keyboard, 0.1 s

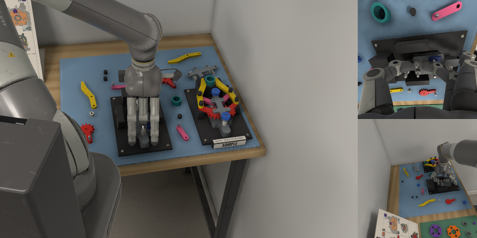R -60 817 830, -1 100 2, 6 2 -100, 20, tips 0 -24 158, 30 106 171, 0 20 160, -30 106 170. Base. Camera 1658, 4 71 70, 100 -5 0

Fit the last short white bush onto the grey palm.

> r3 index 0 3 -2 ring 0 5 -3
